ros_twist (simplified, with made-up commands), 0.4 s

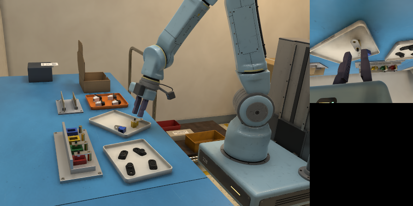R 406 -132 56, 32 8 -94, -26 97 0, 22. Camera 701 733 419, -35 -87 -34, -93 35 5

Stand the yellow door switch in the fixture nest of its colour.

twist: {linear: {x: 0.014, y: 0.004, z: -0.048}, angular: {x: 0.00, y: 0.00, z: 0.00}}
gripper: {position: 0.022}
